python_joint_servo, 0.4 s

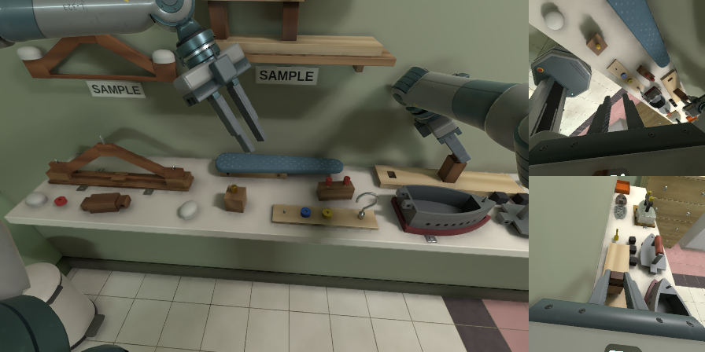R joints 100 0 -124 38 -103 92 -71, 849 -240 932, 22 -70 -68, -96 -29 -1, 31. L joints 134 58 -119 115 -48 66 -63, 508 221 1056, 4 -50 -86, 94 -28 21, 28. Torso joints 589. Base. Camera 128 36 1324, 70 30 -65, 39 -92 0
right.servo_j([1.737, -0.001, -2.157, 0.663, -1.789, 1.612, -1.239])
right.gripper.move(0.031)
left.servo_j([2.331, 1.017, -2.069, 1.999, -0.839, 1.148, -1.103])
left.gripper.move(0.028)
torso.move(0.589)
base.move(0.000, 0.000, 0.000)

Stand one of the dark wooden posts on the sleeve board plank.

right.servo_j([1.747, 0.012, -2.152, 0.684, -1.777, 1.612, -1.234])
right.gripper.move(0.047)
left.servo_j([2.334, 1.018, -2.068, 1.998, -0.837, 1.151, -1.103])
torso.move(0.588)
